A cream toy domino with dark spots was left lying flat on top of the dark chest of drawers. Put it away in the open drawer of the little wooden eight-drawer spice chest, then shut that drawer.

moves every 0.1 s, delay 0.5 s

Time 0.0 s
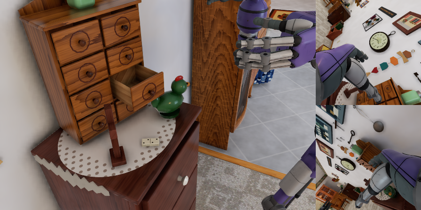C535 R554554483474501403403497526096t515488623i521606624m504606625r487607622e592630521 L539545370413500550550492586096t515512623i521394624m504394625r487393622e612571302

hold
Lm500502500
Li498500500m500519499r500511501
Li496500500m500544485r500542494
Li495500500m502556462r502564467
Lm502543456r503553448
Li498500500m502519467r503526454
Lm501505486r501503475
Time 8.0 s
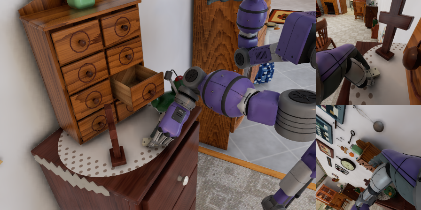C535 R554554483474501403403497526096t515488623i521606624m504606625r487607622e592631521 L487635399444582511519500598012t515472624i515433625m506457570r490460561e571591366

hold
hold
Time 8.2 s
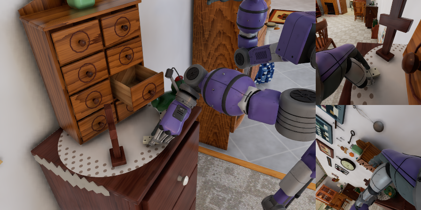C535 R554554483474501403403497526096t515488623i521606624m504606625r487607622e592631521 L487633399443582511519500598012t515472624i515433625m506457569r490459560e571590365

L503491500499504500500
L507481501497508499500
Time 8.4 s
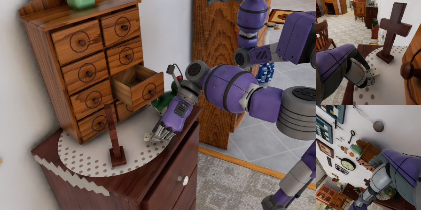C535 R554554483474501403403497526096t515488623i521606624m504606625r487607622e592630521 L489630399443582511519500598012t515472624i515433625m506457569r490459560e571588364

L509470501496513499500
L510464503495516499500
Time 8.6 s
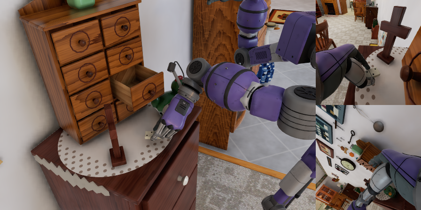C535 R554554483474501403403497526096t515488623i521606624m504606625r487607622e592630521 L489629399444582511519500598012t515472624i515433625m506457569r490459560e571587364

L509459504494517500500
L508458506494518500500
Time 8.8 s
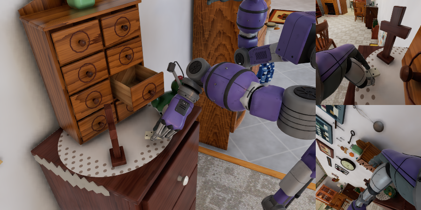C535 R554554483474501403403497526096t515488623i521606624m504606625r487607622e592631521 L489629399444582511520500598012t515472624i515433625m506457569r490459560e571587364

L506460508494518499500
L504461508494518499500
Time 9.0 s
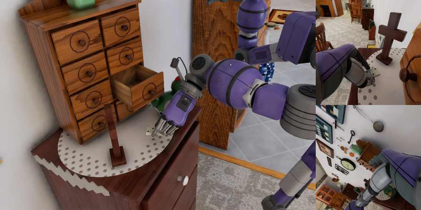C535 R554554483474501403403497526096t515488623i521606624m504606625r487607622e592631521 L491624399445582513526503596012t515472624i515433625m506457569r490459560e571585361

L502462509494517499500
L501465510494518499500
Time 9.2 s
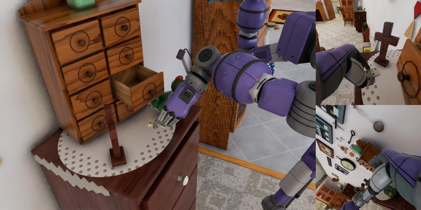C535 R554554483474501403403497526096t515488623i521606624m504606625r487607622e592631521 L493616400447583516538506592012t515472624i515433625m506457569r490459560e572580357

L499468511495518499500t502496500
L497472510495518500500
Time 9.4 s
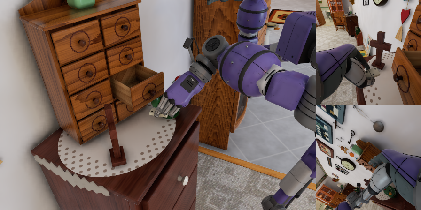C535 R554554483474501403403497526096t515488623i521606624m504606625r487607622e592631521 L495607401449584519549510587012t515472624i515433625m506457569r490459560e574575353

L495475511494518500500
L494481512494518500500
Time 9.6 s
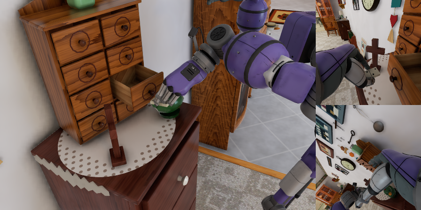C535 R554554483474501403403497526096t515488623i521606624m504606625r487607622e592631521 L495600403452585522560514579012t515472624i515433625m506457569r490459560e575570351

L492486512494518500500t500496499
L490491512495517500500
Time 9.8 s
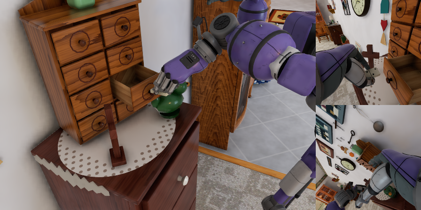C535 R554554483474501403403497526096t515488623i521606624m504606625r487607622e592631521 L496593406455586524570517570012t515472624i515433625m506457569r490459560e577566350

L486499514496512499500
L483504517497508499500
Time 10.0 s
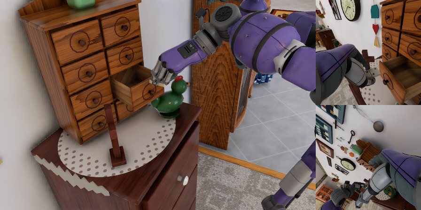C535 R554554483474501403403497526096t515488623i521606624m504606625r487607622e592631521 L495587408459587526578519560012t516472624i515433625m506457569r490459560e578564349

L481509520e495501526
L480510520e494501531
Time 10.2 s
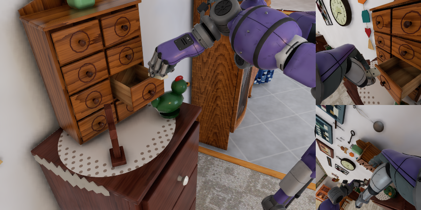C535 R554554483474501403403497526096t515488623i521606624m504606625r487607622e592631521 L494583410462588527585521549012t516472625i515433625m506457569r490459560e578562350

L480511519500500501500
L480513519
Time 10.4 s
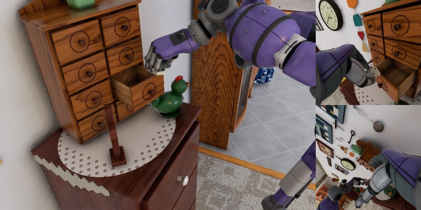C535 R554554483474501403403497526096t515488623i521606624m504606625r487607622e592631521 L492582413465590528590523538012t516472624i515433625m506457569r490459560e578562351

L482515517t499495499i501505499m500499499r500500499
L485515515t499494499i501506499m500499498
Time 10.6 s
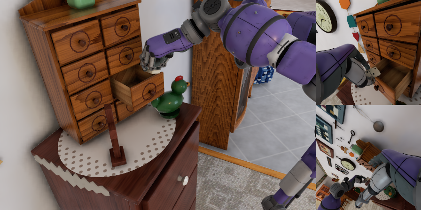C535 R554554483474501403403497526096t515488623i521606624m504606625r487607622e592630521 L489583417468590528592522533012t516472624i515433625m506457569r490459560e577563355

L488516511t499495499r500499498
L491517509t500497499i501504499r500500499
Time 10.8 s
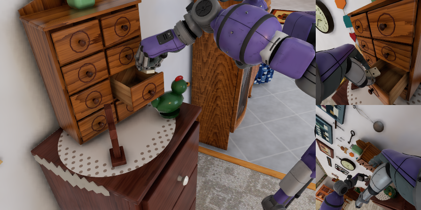C535 R554554483474501403403497526096t515488623i521606624m504606625r487607622e592630521 L484586422468590528592523533012t516472624i515433625m506457569r490459560e576564365

L493517507499500500500r500500501
L494517505m500500501
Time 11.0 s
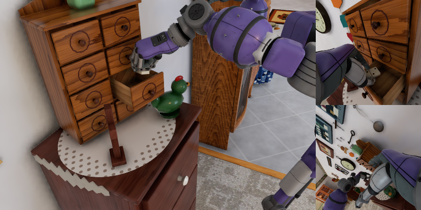C535 R554554483474501403403497526096t515488623i521606624m504606625r487607622e592631521 L480589426468590528592523533012t516472624i515433625m506457568r490459560e575566371

L495518505i500503499
L496517504e497515505
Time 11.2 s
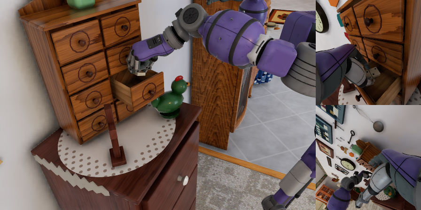C535 R554554483474501403403497526096t515488623i521606624m504606625r487607622e592630521 L478591428467590528592523533012t515471624i515433625m506456567r490459559e575567374

L497516503
L497516502
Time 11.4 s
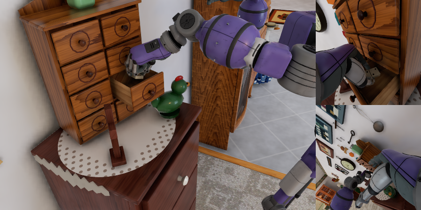C535 R554554483474501403403497526096t515488623i521606624m504606625r487607622e592630521 L477595429467590528592523533012t515472624i515433625m506456567r490458559e574570378

L498512502
L499512502
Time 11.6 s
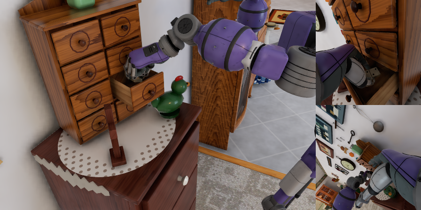C535 R554554483474501403403497526096t515488623i521606624m504606625r487607622e592630521 L475599431468591527592523533012t515472624i516433625m506456567r490458560e574573381

L500507501
L500503500t501497500i500502500
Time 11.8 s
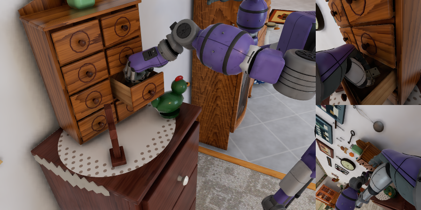C535 R554554483474501403403497526096t515488623i521606624m504606625r487607622e592630521 L475602431468591527592523533012t515472624i515433625m506456568r490458560e574575382

Lt500499500i500501500
Lt500501500i500499500
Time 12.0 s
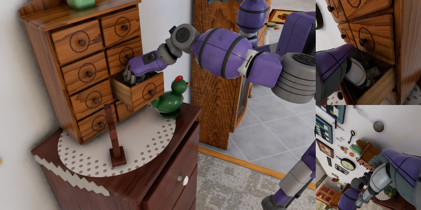C535 R554554483474501403403497526096t515488623i521606624m504606625r487607622e592630521 L474606432468591527592523533012t515472624i515433625m506456568r490458560e573578382

Lt500502500i500499500
Lt500502500i500498500
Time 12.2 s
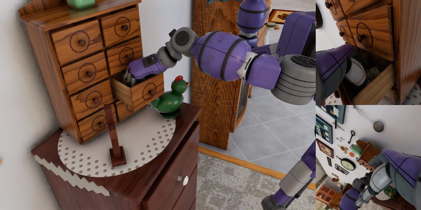C535 R554554483474501403403497526096t515488623i521606624m504606625r487607622e592630521 L474607432467591527592523533012t515472624i515433625m506456568r490458560e573578382

Lt500503500i500498500
Lt500504500m500500502r500500502
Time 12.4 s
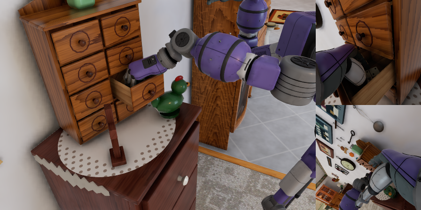C535 R554554483474501403403497526096t515488623i521606624m504606625r487607622e592630521 L474607432467591527592523533013t515472624i515432625m506456568r490458560e573579382

Li500499500r500501504
L500499500i500499500m500501505r500501504
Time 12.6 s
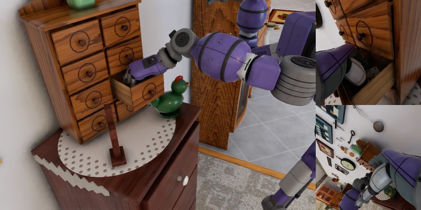C535 R554554483474501403403497526096t515488623i521606624m504606625r487607622e592630521 L474607432467591527592523533014t515473624i515432625m506456568r490458560e573579382

L501493499m500500502r500501504
L501487498i500499500m500500502
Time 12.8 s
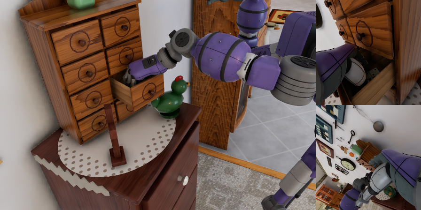C535 R554554483474501403403497526096t515488623i521606624m504606625r487607622e592631521 L474607432467591527592523533015t515474624i515431625m506456568r490458560e573579382

L502482497m500500502
L504479497m500500502
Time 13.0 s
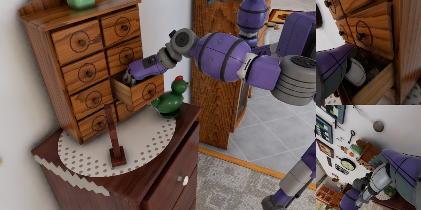C535 R554554483474501403403497526096t515488623i521606624m504606625r487607622e592631521 L474607432467591527592523533018t515476624i515430625m506456569r490458561e573579382

L505478496m500500502
L506478494
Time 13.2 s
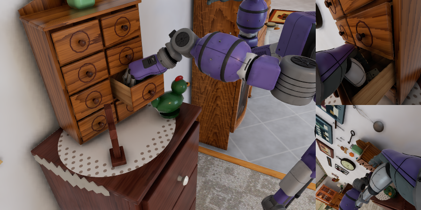C535 R554554483474501403403497526096t515488623i521606624m504606625r487607622e592631521 L474607432468591527592523533019t515477624i515429625m506457571r490459564e573579382

L508478491502499501500
L511479489504498501500
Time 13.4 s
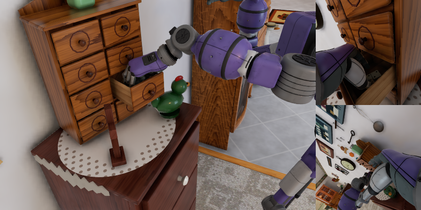C535 R554554483474501403403497526096t515488623i521606624m504606625r487607622e592631521 L474604431468591527592523533020t515477624i515429625m506456572r490460566e573577382

L515481484509495502500
L518484480513492502500e505486457
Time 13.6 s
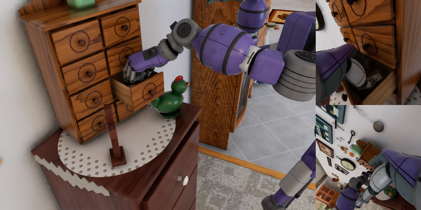C535 R554554483474501403403497526096t515488623i521606624m504606625r487607622e592631521 L475599431467591527592523533020t515477624i515428625m506457573r490460566e574575381

L520492478515490502500e509489453
L521500478516490502500
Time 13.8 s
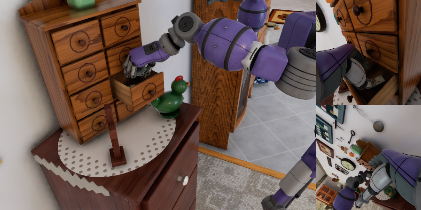C535 R554554483474501403403497526096t515488623i521606624m504606625r487607622e592631521 L477594429467590528591523533020t515477624i515428625m506457574r490460566e574571377

L521509480517490503500
L518514483517490503500
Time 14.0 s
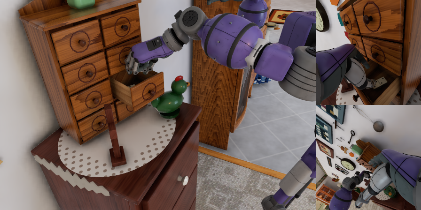C535 R554554483474501403403497526096t515488623i521606624m504606625r487607622e592631521 L479591427466589530591523536020t515477624i515428625m506457574r490460566e574570374

L514520487516490502500
L510522491516490502500
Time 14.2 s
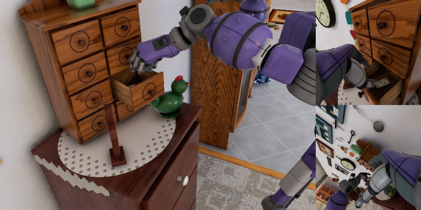C535 R554554483474501403403497526096t515488623i521606624m504606625r487607622e592631521 L482587423462585536588520544020t515477624i515428625m506457574r490460566e574568365

L505523496514491502500
L501521500512493502500
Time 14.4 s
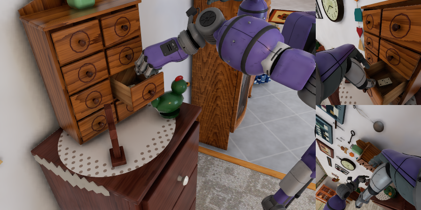C535 R554554483474501403403497526096t515488623i521606624m504606625r487607622e592631521 L487588418457578545583515554020t515477624i515428625m506457574r490460566e576567352

L499514502507496501500
L499505501503498501500
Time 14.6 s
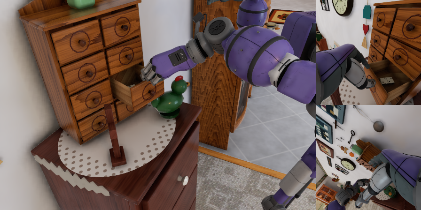C535 R554554483474501403403497526096t515488623i521606624m504606625r487607622e592631521 L490592415452572550578510561020t515477624i515428625m506457574r490460566e577570346

hold
hold
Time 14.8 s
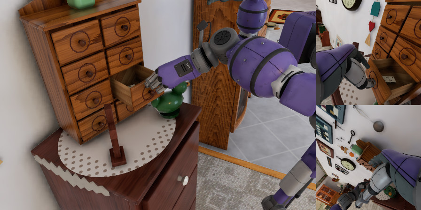C535 R554554483474501403403497526096t515488623i521606624m504606625r487607622e592631521 L491595414449567553575505566020t515477624i515428625m506457574r490460566e577572344

L496500503
L492500506
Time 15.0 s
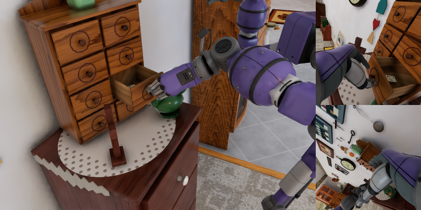C535 R554554483474501403403497526096t515488623i521606624m504606625r487607622e592631521 L491599414445562556572501569020t515477624i515428625m506457574r490460566e577576342

L491501509
L491501509
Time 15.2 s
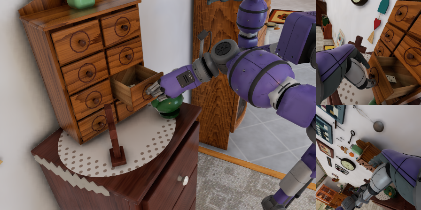C535 R554554483474501403403497526096t515488623i521606624m504606625r487607622e592630521 L491599414444561556571500570020t515477624i515428625m506457574r490460566e576578342

L491500509
L490500509t501501500
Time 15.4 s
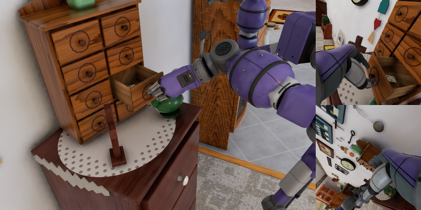C535 R554554483474501403403497526096t515488623i521606624m504606625r487607622e592630521 L491599414444561556571500570020t515477624i515428625m506457574r490460566e576578342

L490500510
L490500511
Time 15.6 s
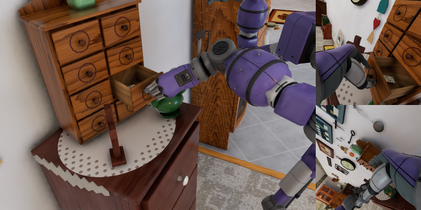C535 R554554483474501403403497526096t515488623i521606624m504606625r487607622e592630521 L489599416445561556571500570020t515477624i515428625m506457574r490460566e576578344

L489500512t502500500
L488500512i500500501
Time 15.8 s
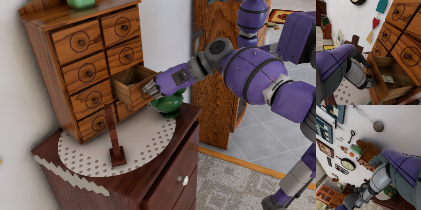C535 R554554483474501403403497526096t515488623i521606624m504606625r487607622e592630521 L488599417445561556571500570020t514477624i515428625m506457574r490460566e575578346

L486500514
L484500516
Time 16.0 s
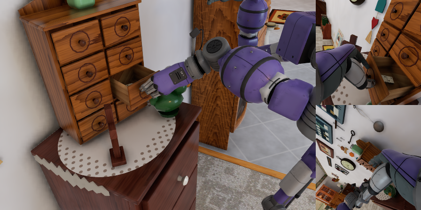C535 R554554483474501403403497526096t515488623i521606624m504606625r487607622e592631521 L486599419445562556571500570020t514478624i515429625m506457574r490460566e574578349

L484501516t502501500i500499500
L485501514t502501501
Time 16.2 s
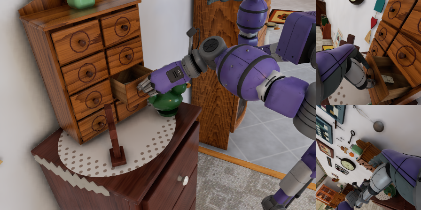C535 R554554483474501403403497526096t515488623i521606624m504606625r487607622e592631521 L484599421445562556571500570020t514478624i515428625m506457574r490460566e574578352

L488501511500500500500
L491500509
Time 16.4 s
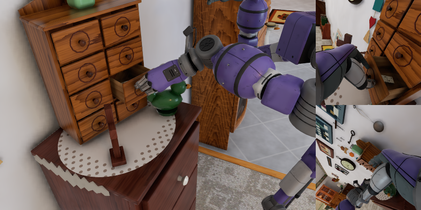C535 R554554483474501403403497526096t515488623i521606624m504606625r487607622e592631521 L482599423445562556571500570020t514478624i515429625m506457574r490460566e573578355

L493501507
L494501506
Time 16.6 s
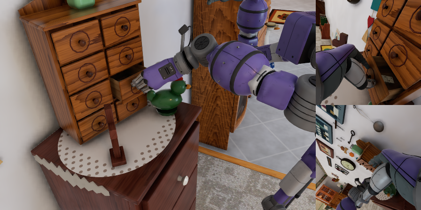C535 R554554483474501403403497526096t515488623i521606624m504606625r487607622e592630521 L478599427445562556571500570020t515478624i515429626m506457574r490460566e572579362

L495501505
L496500505t502500500
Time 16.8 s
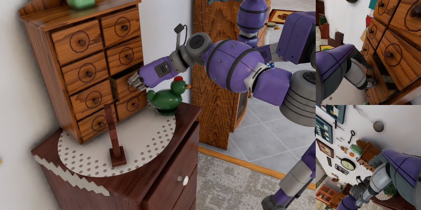C535 R554554483474501403403497526096t515488623i521606624m504606625r487607622e592630521 L476599429445562556571500570021t515478624i515428626m506456574r490460566e572579364

L496500504
L497500504
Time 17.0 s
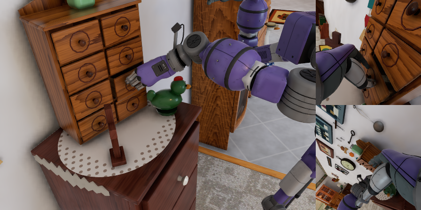C535 R554554483474501403403497526096t515488623i521606624m504606625r487607622e592630521 L475599431445562556571500570021t515478625i515428626m506456574r490460566e572579368

hold
hold
